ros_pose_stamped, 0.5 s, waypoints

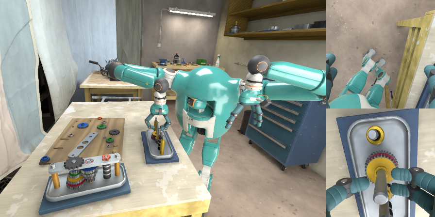R 364 -154 82, -1 -3 -100, -56 83 -2, 27, tips 0 -24 130, 12 21 131, -12 20 131. L 358 231 217, 0 0 -100, 69 -73 0, 126, tips 0 75 145, 12 -74 147, -12 -74 147. Base. Camera 1079 185 503, -85 -38 -36, -43 90 7
right_pose: {position: {x: 0.3644, y: -0.1543, z: 0.0818}, orientation: {x: 0.292, y: -0.956, z: 0.014, w: 0.009}}
right_gripper: {position: 0.0272}
right_thumb: {thumb_x: 0.0000, thumb_y: -0.0235, thumb_z: 0.1299}
right_index: {index_x: 0.0115, index_y: 0.0214, index_z: 0.1312}
right_middle: {middle_x: -0.0115, middle_y: 0.0201, middle_z: 0.1310}
left_pose: {position: {x: 0.3584, y: 0.2307, z: 0.2174}, orientation: {x: -0.929, y: -0.369, z: -0.001, w: 0.002}}
left_gripper: {position: 0.1261}
left_thumb: {thumb_x: 0.0000, thumb_y: 0.0751, thumb_z: 0.1454}
left_index: {index_x: 0.0115, index_y: -0.0741, index_z: 0.1465}
left_middle: {middle_x: -0.0115, middle_y: -0.0741, middle_z: 0.1465}
base: {forward: 0.0000, left: 0.0000, turn_left: 0.000}

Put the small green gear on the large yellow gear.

right_pose: {position: {x: 0.3777, y: -0.1749, z: 0.1421}, orientation: {x: 0.292, y: -0.956, z: 0.014, w: 0.010}}
right_gripper: {position: 0.0434}
right_thumb: {thumb_x: 0.0000, thumb_y: -0.0307, thumb_z: 0.1297}
right_index: {index_x: 0.0115, index_y: 0.0301, index_z: 0.1311}
right_middle: {middle_x: -0.0115, middle_y: 0.0294, middle_z: 0.1310}
left_pose: {position: {x: 0.3583, y: 0.2307, z: 0.2175}, orientation: {x: -0.929, y: -0.369, z: -0.001, w: 0.002}}
base: {forward: 0.0000, left: 0.0001, turn_left: 0.000}
